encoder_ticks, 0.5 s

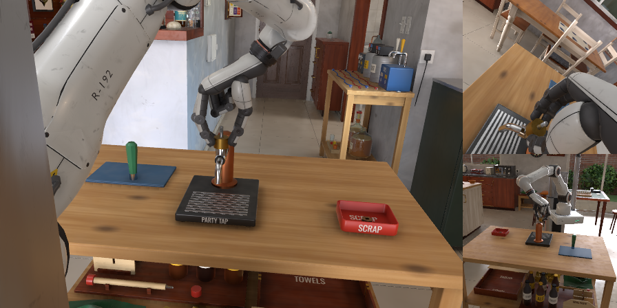R joints 48 38 66 -2 111 -151, 538 -363 178, -1 0 -100, 46 89 0, 24, tips 22 45 176, 34 90 177, 9 90 177, -15 61 79, -31 59 72. Torso joints 454. Camera -264 -118 443, 89 -30 -34, -31 -95 3
2599,2475,2803,2026,3309,335,24,22,45,176,34,90,177,9,90,177,-15,61,79,-31,59,72,454

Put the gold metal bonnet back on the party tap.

2607,2248,3143,2315,2755,939,9,23,71,167,31,77,173,9,76,171,-14,60,79,-30,59,72,454
